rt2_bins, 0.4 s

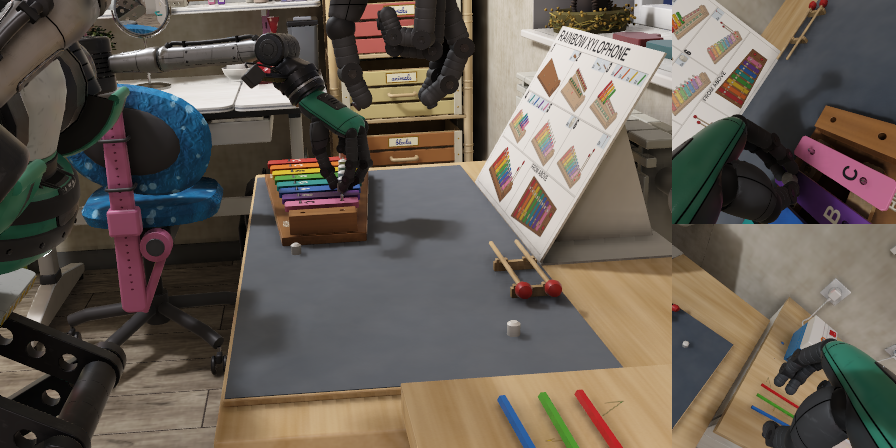R 505 -261 299, 0 0 -100, 100 0 0, 36, tips 15 21 124, 24 73 125, 6 72 125, -10 40 66, -21 39 60. L 480 355 71, 0 0 -100, -86 51 0, 6, tips 15 -37 123, 24 -57 125, 7 -59 124, -10 -43 56, -22 -41 51. Camera 434 -939 403, 3 96 -29, 100 -4 -5

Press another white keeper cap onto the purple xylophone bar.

0 128 128 128 128 128 128 159 128 128 128 128 128 128 128 128 128 128 128 128 128 128 128 128 128 124 128 128 128 255 129 118 123 127 132 126 127 132 126 128 128 128 128 128 128
